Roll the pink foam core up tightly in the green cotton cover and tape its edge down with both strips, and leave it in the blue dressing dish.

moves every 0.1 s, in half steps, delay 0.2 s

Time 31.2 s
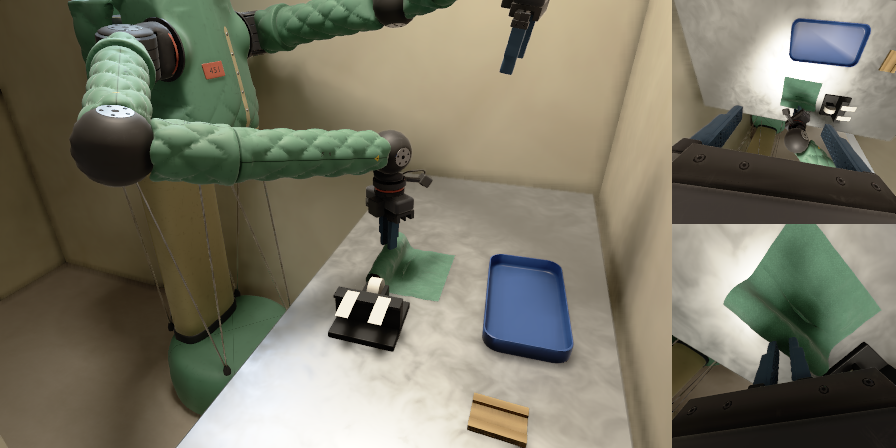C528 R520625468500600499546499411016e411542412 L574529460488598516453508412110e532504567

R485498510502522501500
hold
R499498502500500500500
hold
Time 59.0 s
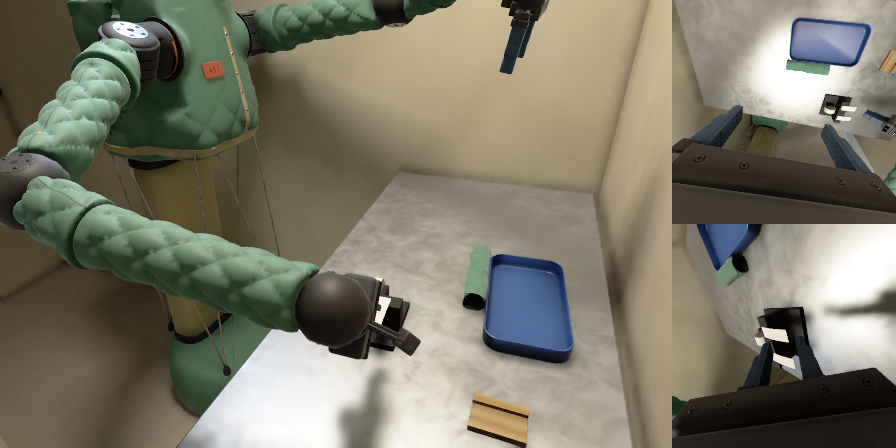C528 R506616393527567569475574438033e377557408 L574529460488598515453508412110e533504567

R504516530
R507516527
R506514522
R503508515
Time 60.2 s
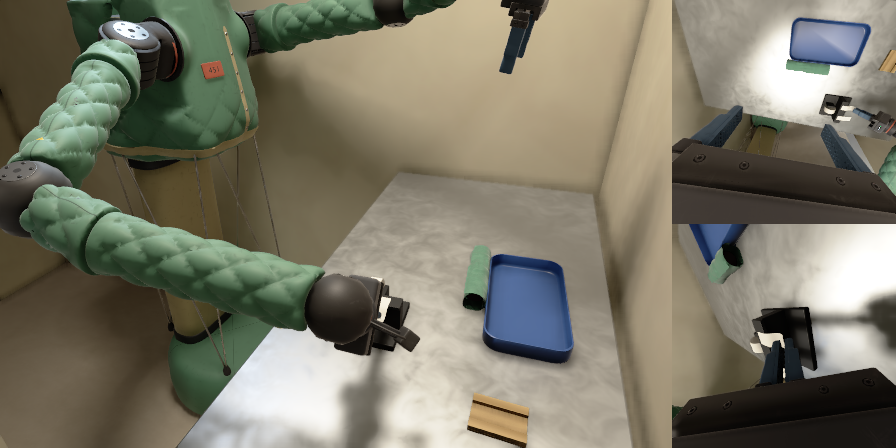C528 R508622401527567569475574438001e376560409 L574529460488598515453508412110e533504567

R502468513
R503458515
R503456515
R504450514e522490499
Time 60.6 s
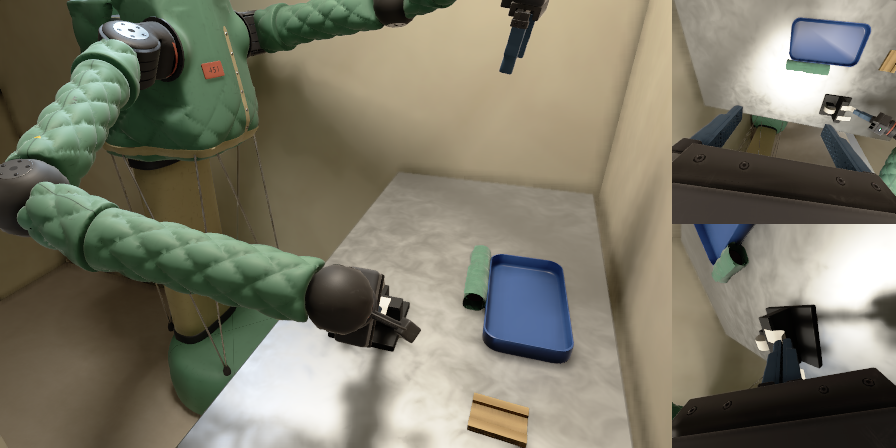C528 R508619403527567569475574438001e375559409 L574529460488598516453508412110e533504567

R505446515500498500500e523490500
R508444518498496499500e523488500
R511452525495494497500
R523466536480482491500
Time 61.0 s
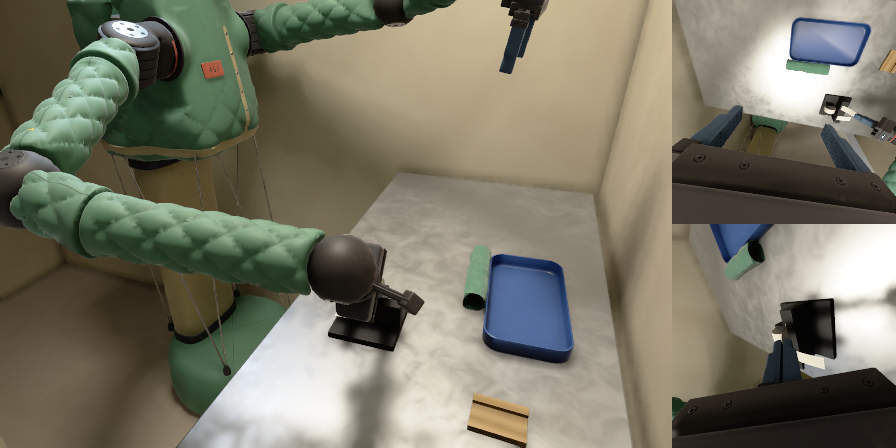C528 R510609405527567569476574437001e374555408 L574529460488598515453508412110e533504567

R532486548467470485500
R541494561457464482500
R543498562455462481500
R546498564455460478500
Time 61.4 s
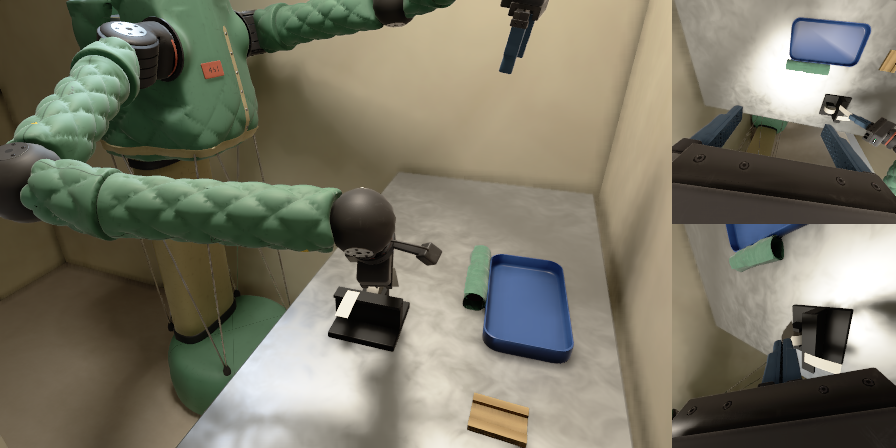C528 R515604414522577560492563423001e378552408 L574529460488598516453508412110e533504567

R546500561456462479500e554496506
R546500561454462480500e556496507
R546500561454462480500e558496508
R546506564455460481500
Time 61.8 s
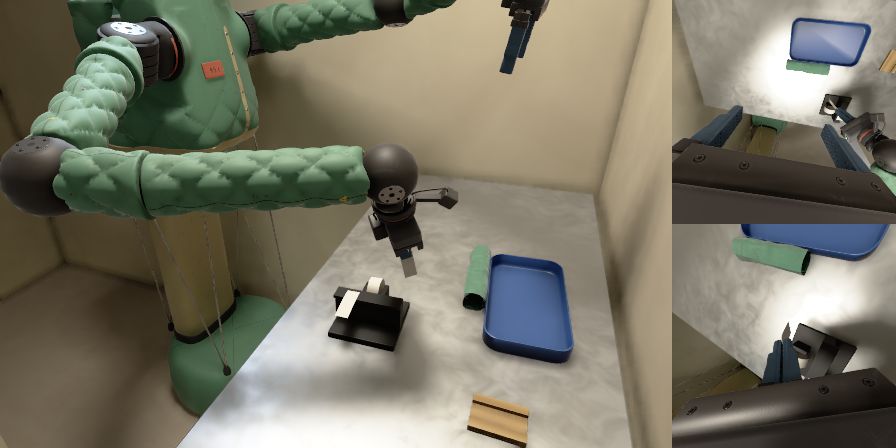C528 R525604426521590538524533409001e385551408 L574529460488598516453508412110e533504567

R546506564455462481500
R548508565455462479500
R548508565455460479500
R546512564455460481500
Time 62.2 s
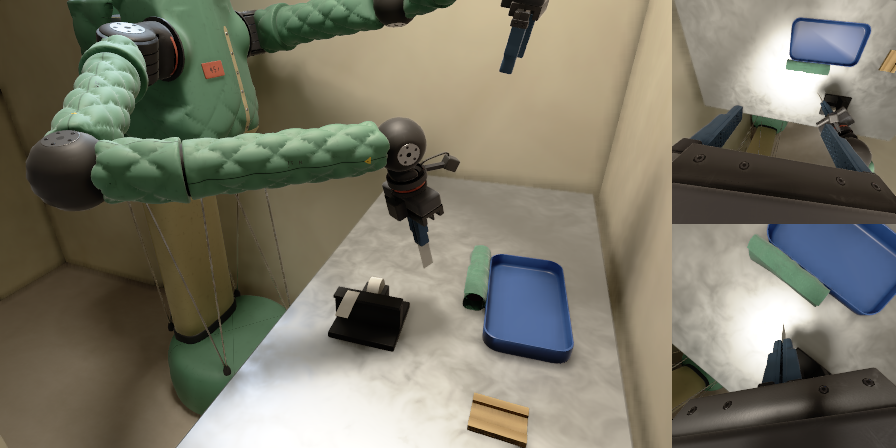C528 R535606439526596513552497415001e395549409 L574529460488598516453508412110e533504567

R545512565455462481500e557510517
R546514564456464479500e555510518
R545516563456464479500e554514519
R542528554462466482500e554520522
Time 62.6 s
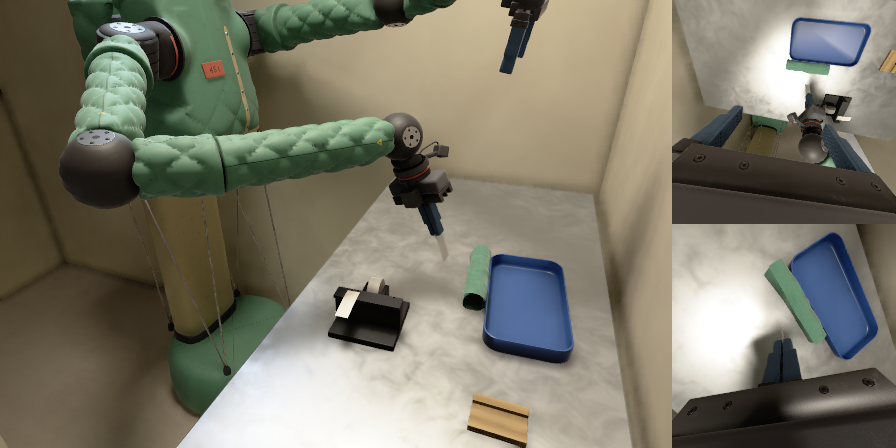C528 R546609453540591492571464440001e405550412 L574529460488598516453508412110e533504567

R540542544469472486500
R528548523482484492500
R517546510
R506528501
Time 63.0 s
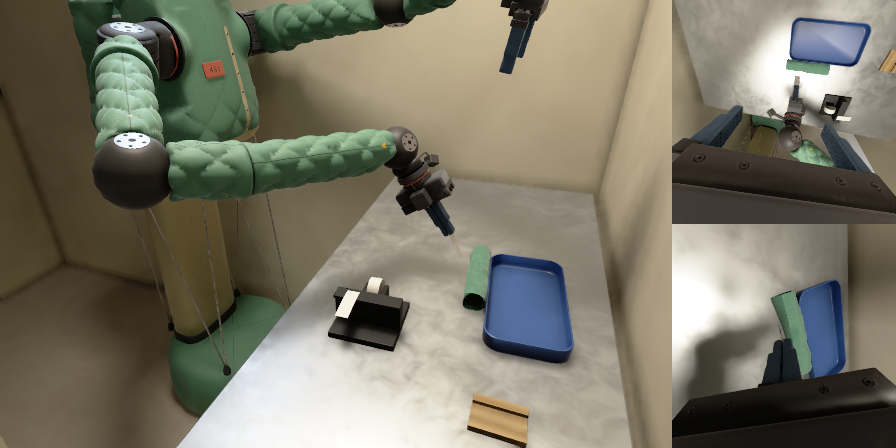C528 R555617463553582480576443469001e414553415 L574529460488598515453508412110e533504567

hold
hold
hold
hold
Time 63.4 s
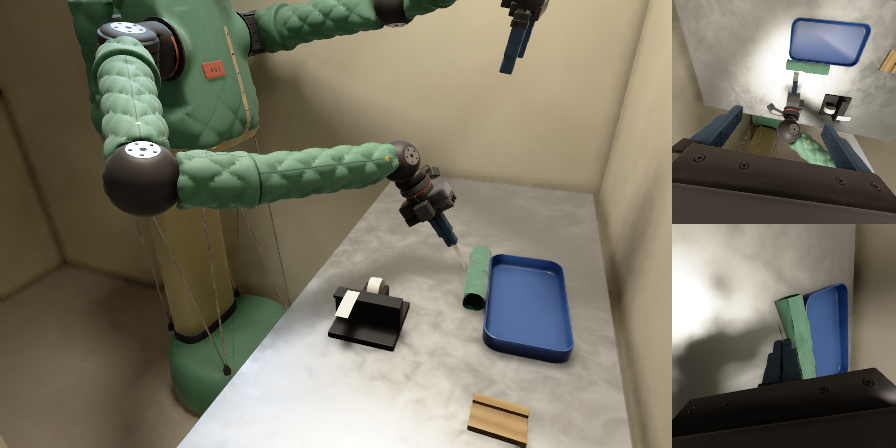C528 R557623463554582479576442470001e416557417 L574529460488598516453508412110e533504567

R515502497
R530506492499500502500
R532502493502500508500
R527496493506500517500
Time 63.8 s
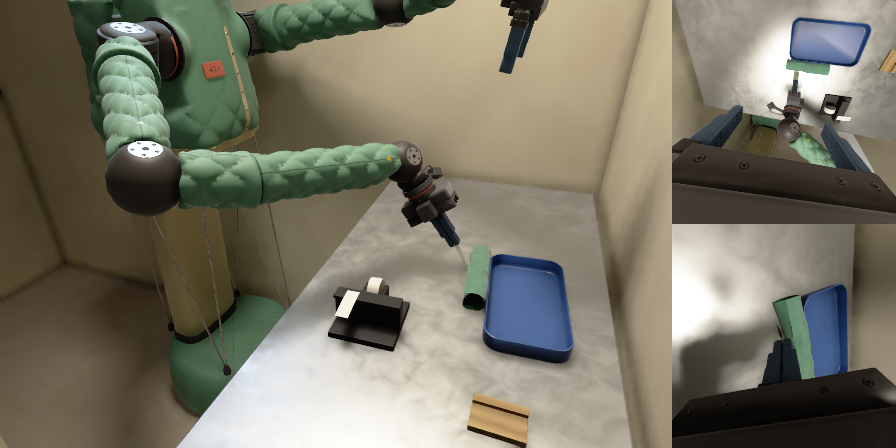C528 R559623462554582479576443470001e417557417 L574529460488598515453508412110e533504567

R527490490509500524500
R527490493511500529500
R528492491513500530500
R529496494512500532500
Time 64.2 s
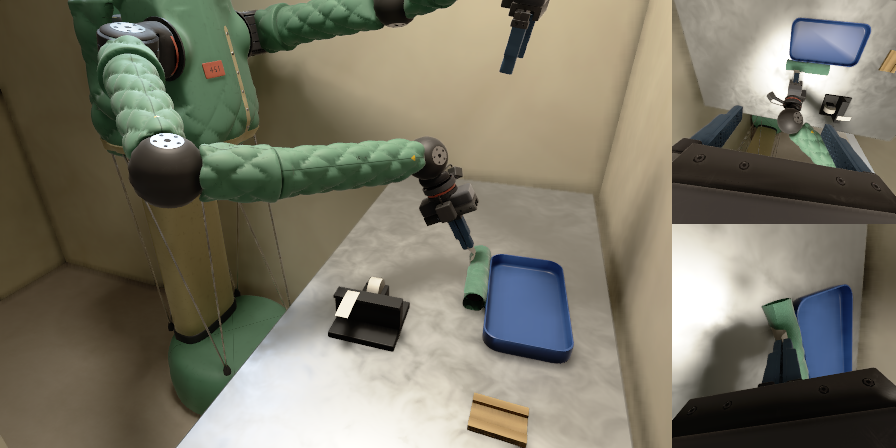C528 R565623459542589484583455467001e425555420 L574529460488598516453508412110e533504567

R525504493512500532500e575498543
R522506494512500532500e577498547
R517512494513500533500
R510516499513500530500
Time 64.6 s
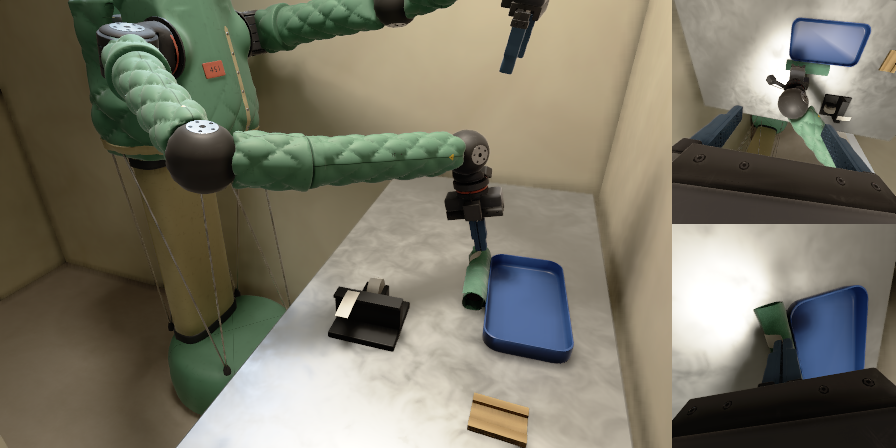C528 R571624457519598492591480464001e438552426 L574529460488598515453508412110e533504567

R504516500508500526500
R499514502505500519500
R495510504503500511500
R496508502
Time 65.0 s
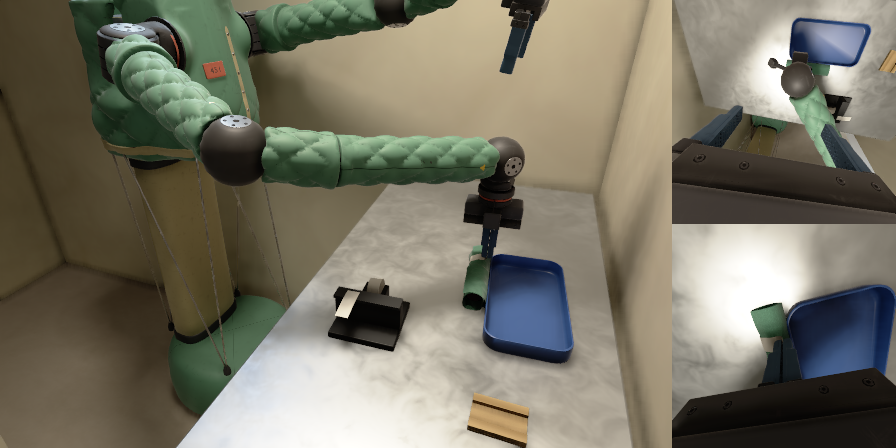C528 R574628456498600501593502464001e449552434 L574529460488598516453508412110e533504567

hold
hold
R498500503
hold
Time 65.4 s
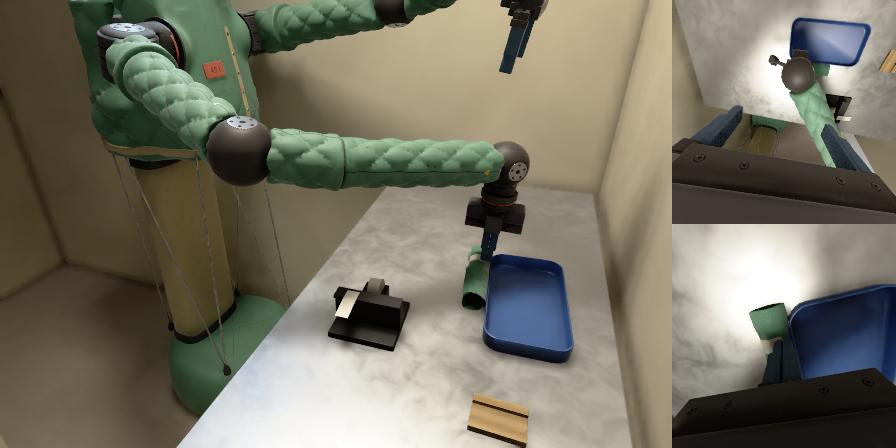C528 R573629456495600502593505464001e451553436 L574529460488598515453508412110e533504567

R501500503500500500523
R510500499
R516500496
R513500498
R504500500
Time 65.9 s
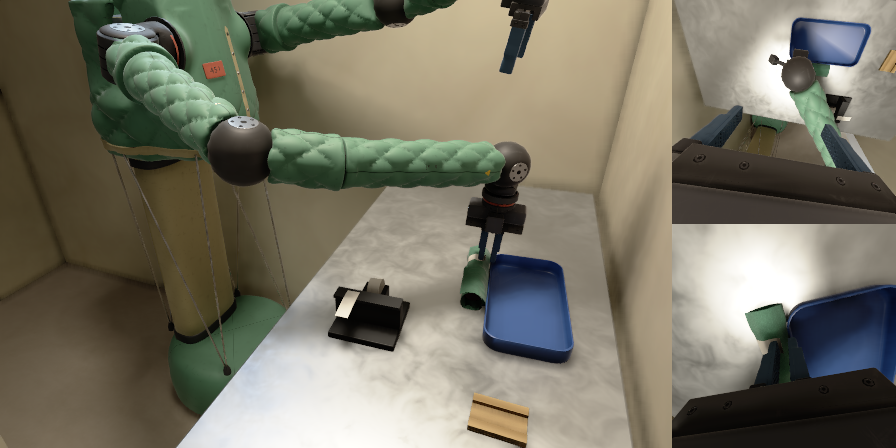C528 R574629456495600502593505464024e452554437 L574529460488598515453508412110e532504567

hold
hold
hold
hold
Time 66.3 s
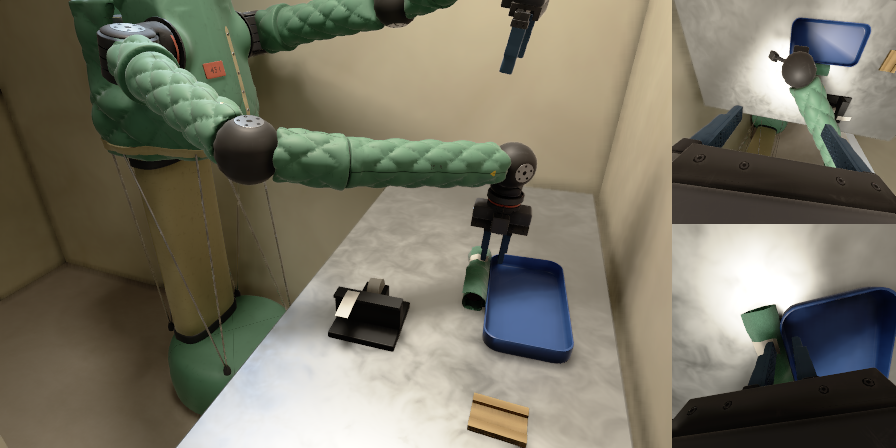C528 R576630455495600502593506464024e454554438 L574529460488598515453508412110e532504567

R501476503498500499508
R500454500e517484510
R495440497501502498500e508478502
R482440492504506500500
R457450478511522504500
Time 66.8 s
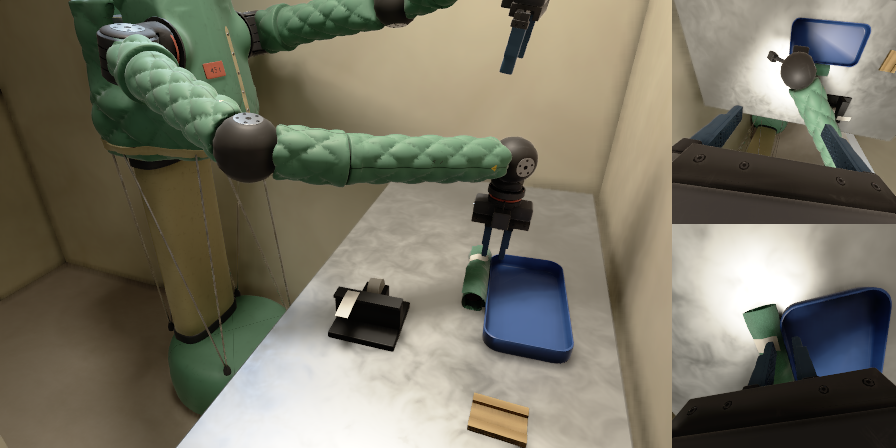C528 R576626455495600501593505464030e454551437 L574529460488598516453508412110e532504567

R433462464520536509500
R417470452524544511500
R415474451524546511500e440512463
R415476451524546511500e435514465
